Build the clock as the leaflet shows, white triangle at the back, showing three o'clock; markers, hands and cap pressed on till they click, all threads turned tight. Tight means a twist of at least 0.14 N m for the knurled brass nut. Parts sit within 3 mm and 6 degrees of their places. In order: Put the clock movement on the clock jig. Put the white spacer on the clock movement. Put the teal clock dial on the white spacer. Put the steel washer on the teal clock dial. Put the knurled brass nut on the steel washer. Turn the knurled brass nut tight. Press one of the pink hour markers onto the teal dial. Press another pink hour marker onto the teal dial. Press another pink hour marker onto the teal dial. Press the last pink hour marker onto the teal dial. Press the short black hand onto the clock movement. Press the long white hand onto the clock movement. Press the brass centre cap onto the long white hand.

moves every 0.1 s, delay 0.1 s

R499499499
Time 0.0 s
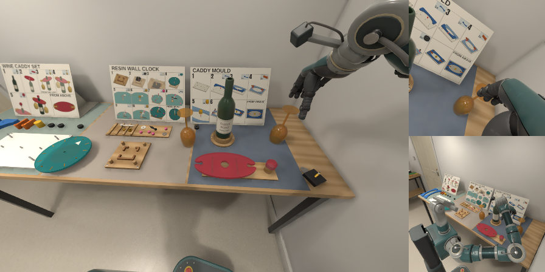C544 R566551335500600501526500597096t515488623i521606624m504606625r487607622l472604602e612541258 E515544

R499491499
R498477499
R498461500
R498452499
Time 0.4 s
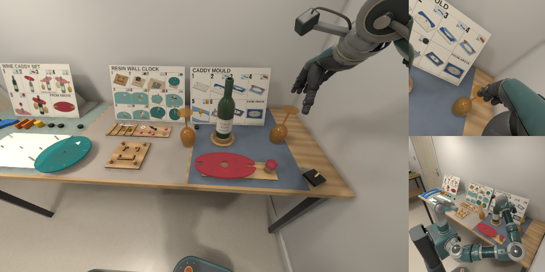C544 R566546334500600500526500597096t515488623i521606624m504606625r487607622l472604602e612539259 E515544

R498453499
R498461499e490474501
R499474499e494479496
R499488499e498489496
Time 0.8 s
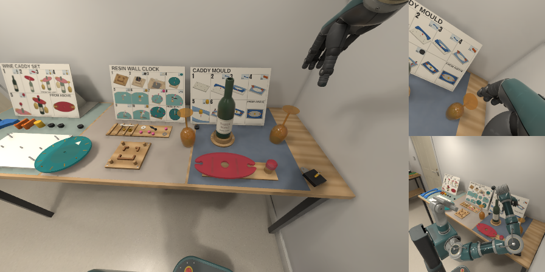C544 R566528334500600500526500597096t515488623i521606624m504606625r487607622l472604602e607529262 E515544

hold
hold
hold
hold
R498499498
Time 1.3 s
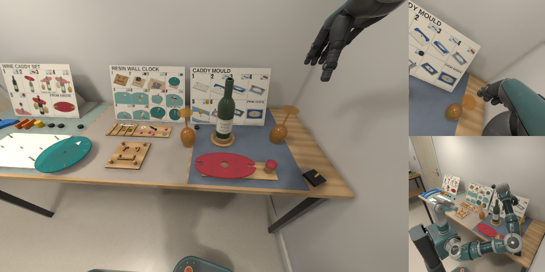C544 R566527335500600500526500597096t515488623i521606624m504606625r487607622l472604602e606526261 E515544

R497499498
hold
hold
hold
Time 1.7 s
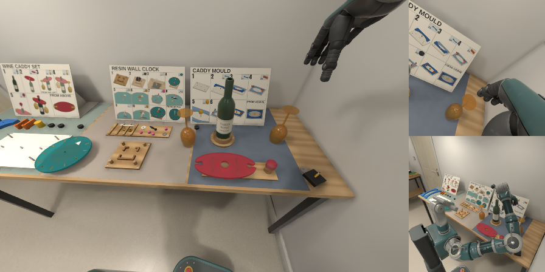C544 R566527334500600500526500597096t515488623i521606624m504606625r487607622l472604602e606526261 E515544

B500501500
B498506502
R498499499 B496516506
B493528511
B490539515
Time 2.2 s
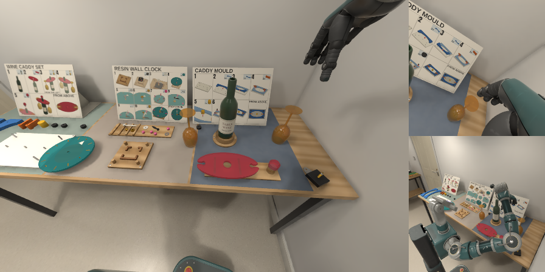C544 R566527334499600501526500597096t515488623i521606624m504606625r487607622l472604602e606526261 E515544

B488549518
B486556520
B484562522
B483565524
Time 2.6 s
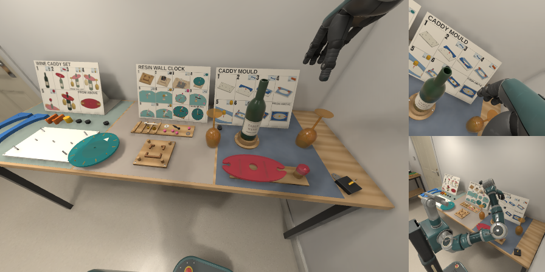C544 R565527334500600500526500597096t515488623i521606624m504606625r487607622l472604602e609525260 E515544

B482567525
B482567525
B483565524
B485561522
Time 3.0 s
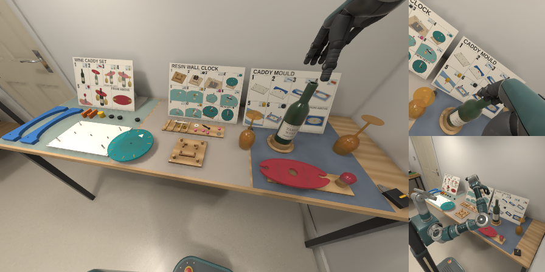C544 R566527334500600500526500597096t515488623i521606624m504606625r487607622l472604602e610526260 E515544

B486555520
B488548518
B490539515
B493529511
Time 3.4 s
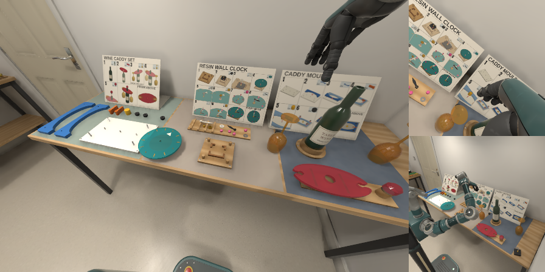C544 R567526334500600500526500597096t515488623i521606624m504606625r487607622l472604602e607526260 E515544

B496517506
hold
hold
hold
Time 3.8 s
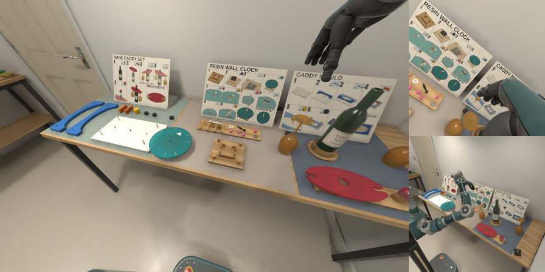C544 R567527334500600500526500597096t515488623i521606624m504606625r487607622l472604602e607526260 E515544

R498499499
hold
hold
hold
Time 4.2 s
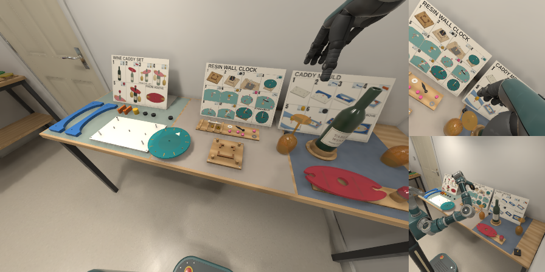C544 R566526334500600500526500597096t515488623i521606624m504606625r487607622l472604602e606526261 E515544

hold
hold
E490503
E465511
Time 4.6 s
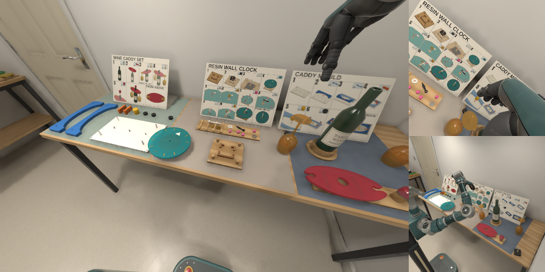C544 R566527334500600500526500597096t515488623i521606624m504606625r487607622l472604602e606526261 E515544

E433520
E408528
E401530
E417525
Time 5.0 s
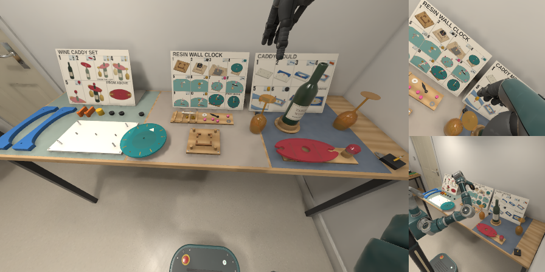C549 R536525349500600500499500600096t515488623i521606624m504606625r487607622l472604602e593524289 E500549

E448516
hold
hold
hold
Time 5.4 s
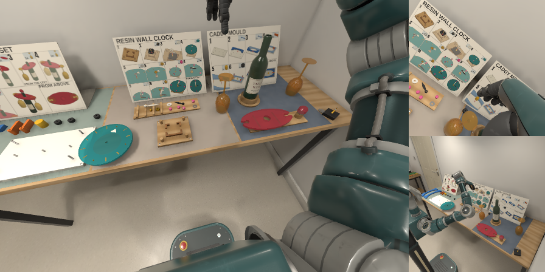C553 R507523355499600500476500597096t515488623i521606624m504606625r487607622l472604602e577522310 E486553

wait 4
Ri499500500m500490500r500497501
Ri497500500m500466493r500476499l501488505
Ri495500500m501445471r501442481l505457504
Ri495500500m502450457r502439455l507437481
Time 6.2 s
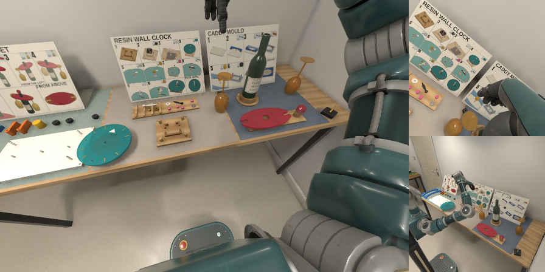C553 R506523355499600500476500597096t515488623i520606624m504594625r487600623l472602603e577522310 E486553

Rm502472461r502461450l505449457
Rm501491479r502488466l503476457
Rm501498492
Rm500500494l500501491
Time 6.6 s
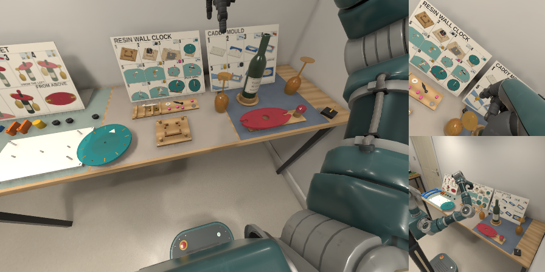C553 R506523355499600500476500597072t515488623i515605624m506544580r489540573l478538570e577522310 E486553

Rr500500498l500501497
Rm500500497r500501496l500501497
hold
Rr500500498
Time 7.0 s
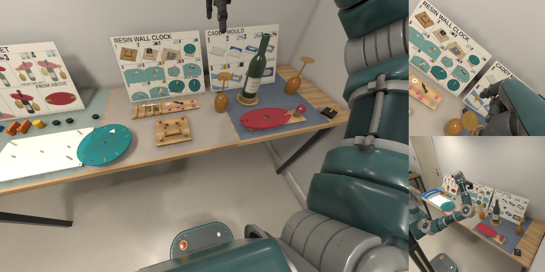C553 R506523355499600500476500597072t515488623i515605624m506544574r490540568l478539561e577522310 E486553

Ri500498501r500500499
R507503499500502500500t500506502i500488502
R521509501500505500500t500511502i500484502
R536515504500508500500t500511501
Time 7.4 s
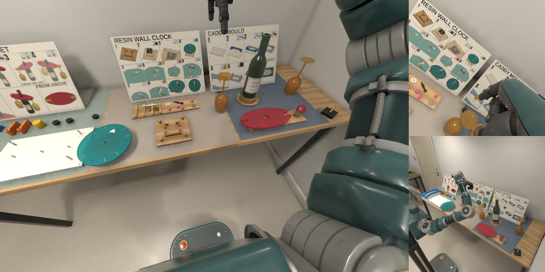C553 R509524355499600500478500598065t515490624i515598626m506544574r490540566l478539560e578523310 E486553

R546518505500510500500t500511500i500497500
R549520506500511500500t500499500
R550521505500511499500t500512501i501486500m500500498r500500498l500500499
R550521505500511499500t500502500i500499500m500500501r499500500l501500500
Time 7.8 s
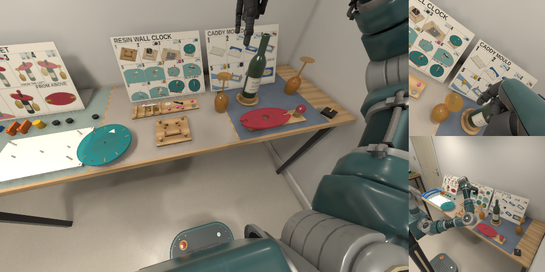C553 R530533358499600500494500600050t515500625i515588626m506544574r490540566l478539559e593532302 E486553

R550521505500511499500t500501499i500501499m500500501r500500501
R550520506500511500500t500498499m500500501r500500501
R550521506500511500500t500509500i500488499m500500499r500500499l500500499
R550521505500511499500t501526498i502472497m500500497r500500497l500500497
